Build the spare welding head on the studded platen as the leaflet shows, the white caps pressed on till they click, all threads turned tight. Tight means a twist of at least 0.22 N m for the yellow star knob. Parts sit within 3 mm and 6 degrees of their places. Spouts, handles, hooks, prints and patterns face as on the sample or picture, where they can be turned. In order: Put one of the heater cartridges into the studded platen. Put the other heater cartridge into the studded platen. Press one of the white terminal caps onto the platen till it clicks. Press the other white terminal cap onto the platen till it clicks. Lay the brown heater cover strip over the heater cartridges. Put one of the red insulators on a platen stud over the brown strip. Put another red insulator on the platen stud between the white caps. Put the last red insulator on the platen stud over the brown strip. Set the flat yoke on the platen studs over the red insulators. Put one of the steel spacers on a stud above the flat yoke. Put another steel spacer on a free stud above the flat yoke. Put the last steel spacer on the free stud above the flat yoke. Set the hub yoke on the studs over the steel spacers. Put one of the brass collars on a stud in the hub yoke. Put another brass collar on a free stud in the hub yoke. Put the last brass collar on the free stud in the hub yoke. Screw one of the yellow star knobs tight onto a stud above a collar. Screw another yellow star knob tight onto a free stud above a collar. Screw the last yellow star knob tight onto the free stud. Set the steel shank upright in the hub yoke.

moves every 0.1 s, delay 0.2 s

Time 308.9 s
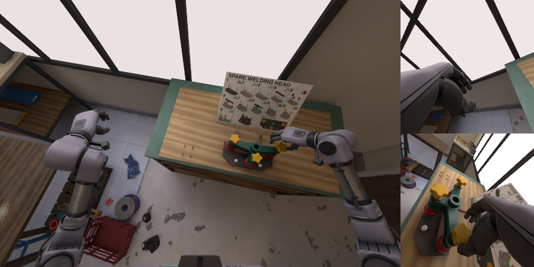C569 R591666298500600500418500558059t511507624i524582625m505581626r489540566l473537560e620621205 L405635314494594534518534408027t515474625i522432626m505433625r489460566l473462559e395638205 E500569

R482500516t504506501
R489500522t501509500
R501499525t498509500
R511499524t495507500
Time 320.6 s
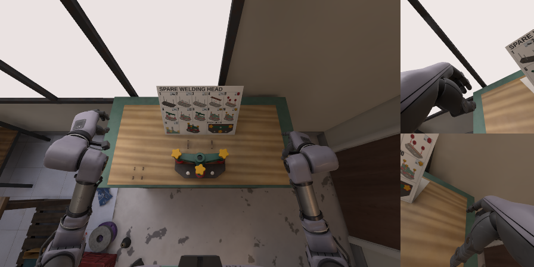C569 R596662299500600500530500595071t515488623i526605625m505543574r489540566l473537559e597641199 L406635315493594534518534408027t515474625i522432626m505433625r489460566l473462559e397638206 E500569

hold
hold
R508505500500500501500t500501500i500499500
R517512500500498502500t500504501i499496501
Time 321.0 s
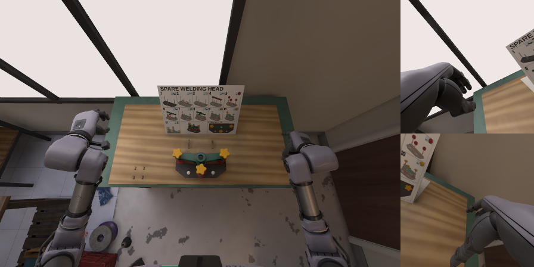C569 R597664300500600500530500595071t515488623i526605625m505543574r489540566l473537559e598643200 L407637314493594534519534408027t515474625i522432626m505433625r489460566l473462559e398640206 E500569

R532522500501495506500t500507501i499493501
R541529501502492510500t500509501i499491500
R547533500502491514500t500511501i499490500
R548534500502490515500t500511500i499490500
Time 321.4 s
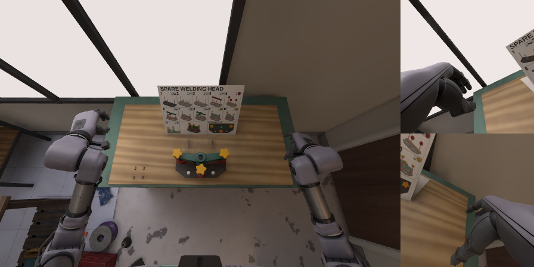C569 R606670300495600500525501597062t515493624i525599626m505543574r489540566l473537559e618628195 L406637314493594534519534408027t515474625i522432626m505433625r489460566l473462559e398639206 E500569

R548535501503491515500t500511500i499490500
R547534501503491514500t500511500i499489500
R544534501503492513500t500511500i499489500
R541535502502492512500t500511500i499489500
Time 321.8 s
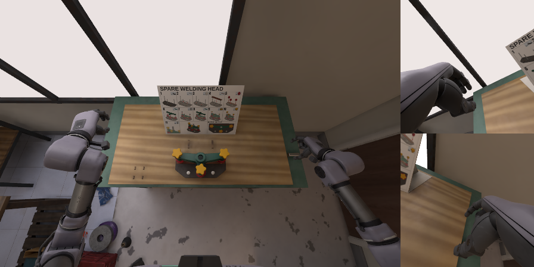C569 R624684301474597501512502599043t515507624i524585626m505543574r489540566l473537559e629614199 L407637314493594534519534408027t515474625i522432626m505433625r489460566l473462559e398640206 E500569

R529533502502494510500t500509500i500495500
R517529501502496506500t500506500i500495500
R509521499501498502500t500501499i499493499
R503510499t501514497i498480495m500500498r500500498l500500498
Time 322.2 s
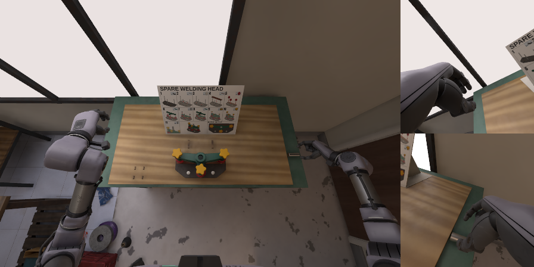C569 R638698302459591501502500600025t515519625i523575626m505543574r489540566l473537559e624622213 L407637314493594534519534408027t515474625i522432626m505433625r489460566l473462559e398640206 E500569

Rt500501500i500499500m500500501r500500501l500501500
Rt501508499i500496499m500500499r500499500
Rt499494501i501510502m500500501r500500501l500500501
R499503499
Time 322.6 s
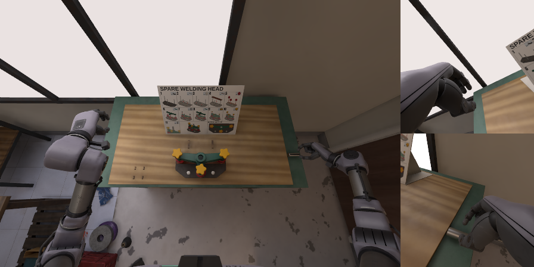C569 R640702301458591501501499600013t515526623i522564624m505543574r489540565l473538559e623623215 L407637314493594534519534408027t515474625i522432626m505433625r489460566l473462559e398640206 E500569

R495507498
R493513498500501500500
R494520499t500501500i500501500
R496520500t500505500i500498500
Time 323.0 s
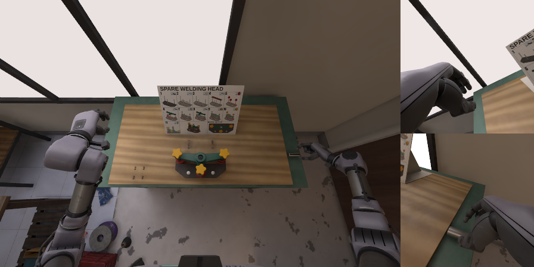C569 R639703301459591501501500600020t515521624i523571625m505543574r489540566l473538559e621625215 L407637314493594534519534408027t515474625i522432626m505433625r489460566l473462559e398640206 E500569

R498515500i500497500
R500507500t500504500
R500503500t500503500i500497500
Rt500503500i500497500
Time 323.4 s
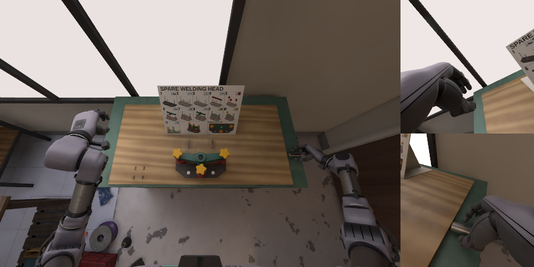C569 R637710301458591501502500600015t515526624i522569625m505543574r489540566l473538559e618628218 L407637314493594534519534408027t515474625i522432626m505433625r489460566l473462559e398640206 E500569

Rt500503500i500497500
Rt500503500i500497500
Rt500503500i500497500
Rt500499500i500501500
